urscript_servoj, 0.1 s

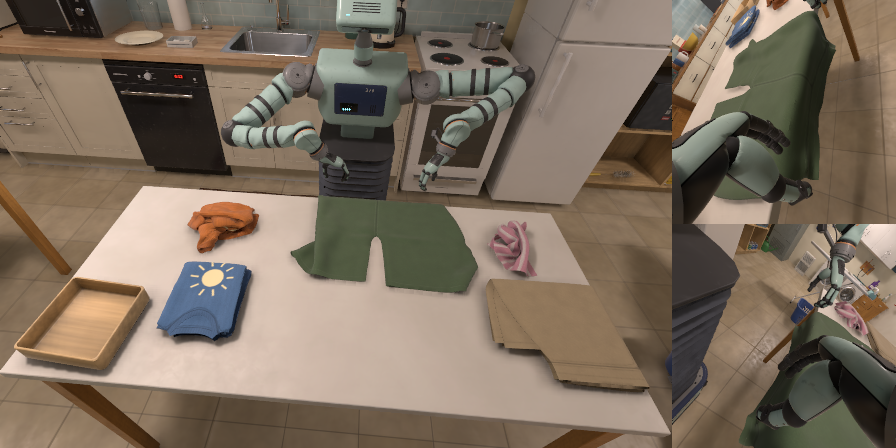R joints 55 53 -45 128 109 -83 16, 354 -68 873, -14 0 -99, 7 100 -1, 46, tips 13 10 104, 18 69 105, 4 68 105. L joints 47 104 -51 144 86 -48 37, 354 263 874, -10 9 -99, -75 65 13, 47, tips 13 -10 105, 18 -69 105, 4 -69 105. Torso joints 187. Base. Camera 1355 -2 1610, -72 -4 -70, -8 100 2
servoj([0.9672, 0.9332, -0.7805, 2.2388, 1.8980, -1.4421, 0.2819]) # right
rq_move(110) # right
set_thumb([0.013, 0.010, 0.104]) # right
set_index([0.018, 0.069, 0.105]) # right
set_middle([0.004, 0.068, 0.105]) # right
servoj([0.8231, 1.8204, -0.8828, 2.5102, 1.5025, -0.8460, 0.6412]) # left
rq_move(107) # left
set_thumb([0.013, -0.010, 0.105]) # left
set_index([0.018, -0.069, 0.105]) # left
set_middle([0.004, -0.069, 0.105]) # left
set_torso([0.187])
set_base([0.000, 0.000, 0.0000])

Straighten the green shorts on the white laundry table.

servoj([1.0194, 0.9729, -0.7540, 2.2492, 1.9623, -1.4513, 0.3035]) # right
set_middle([0.004, 0.069, 0.105]) # right
servoj([0.8646, 1.8795, -0.8555, 2.4876, 1.6833, -0.8193, 0.4762]) # left
rq_move(106) # left
set_thumb([0.013, -0.009, 0.105]) # left
set_middle([0.004, -0.070, 0.105]) # left
